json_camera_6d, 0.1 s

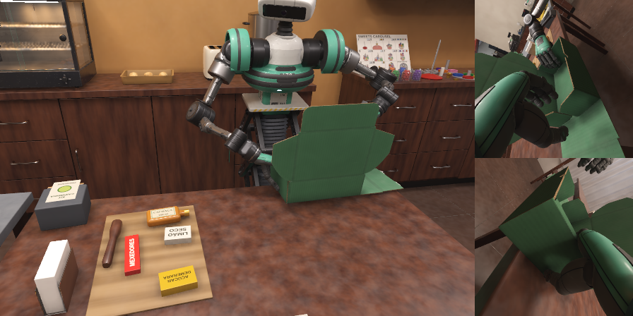R 145 99 1068, 28 96 8, 94 -29 16, 4, tips 17 39 123, 21 58 124, 5 59 125, -12 60 122, -28 63 109. L 438 -53 1160, -12 99 2, 94 11 33, 48, tips 15 -15 124, 21 -78 125, 4 -78 125, -12 -79 122, -28 -81 109. Base. Camera 1331, 2 -90 -44
{"right": {"position": [0.145, 0.099, 1.068], "rotation": [-0.176, -0.033, 0.984, 0.944, -0.288, 0.159], "gripper": 0.004, "thumb": [0.017, 0.039, 0.123], "index": [0.021, 0.058, 0.124], "middle": [0.005, 0.059, 0.125], "ring": [-0.012, 0.060, 0.122], "little": [-0.028, 0.063, 0.109]}, "left": {"position": [0.438, -0.053, 1.160], "rotation": [-0.321, -0.054, 0.945, 0.940, 0.106, 0.325], "gripper": 0.048, "thumb": [0.015, -0.015, 0.124], "index": [0.021, -0.078, 0.125], "middle": [0.004, -0.078, 0.125], "ring": [-0.012, -0.079, 0.122], "little": [-0.028, -0.081, 0.109]}, "base": [0.000, 0.000, 0.000]}

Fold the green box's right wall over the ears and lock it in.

{"right": {"position": [0.145, 0.100, 1.069], "rotation": [-0.172, -0.027, 0.985, 0.944, -0.292, 0.156], "gripper": 0.000, "thumb": [0.019, 0.067, 0.109], "index": [0.020, 0.044, 0.118], "middle": [0.004, 0.050, 0.121], "ring": [-0.012, 0.055, 0.120], "little": [-0.027, 0.063, 0.109]}, "left": {"position": [0.476, -0.054, 1.166], "rotation": [-0.398, -0.259, 0.880, 0.879, 0.168, 0.446], "gripper": 0.054, "thumb": [0.015, -0.012, 0.124], "index": [0.021, -0.081, 0.125], "middle": [0.004, -0.081, 0.125], "ring": [-0.012, -0.082, 0.122], "little": [-0.028, -0.083, 0.109]}, "base": [0.000, 0.000, 0.000]}
